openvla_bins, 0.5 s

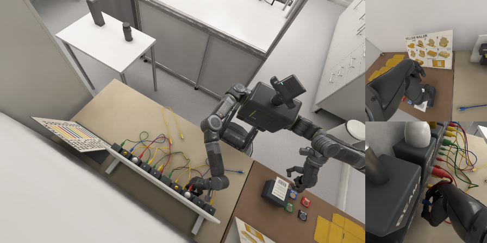R 54 416 991, -19 77 61, -85 -44 30, 1, tips 16 35 106, 18 57 109, 6 45 62, -10 43 56, -22 42 51. L 492 274 792, -36 43 83, -7 -90 43, 12, tips 17 -28 107, 17 -66 108, 6 -43 74, -10 -40 66, -21 -39 59. Base. Camera 1105, 9 -44 -89

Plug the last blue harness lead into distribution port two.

130 125 132 128 128 128 24 126 107 138 123 152 139 128 128 134 128 126 133 128 127 132 127 129 128 128 128 128 33 128 128 128 128 128 128 128 128 128 128 128 128 128 128 128 128 128 128
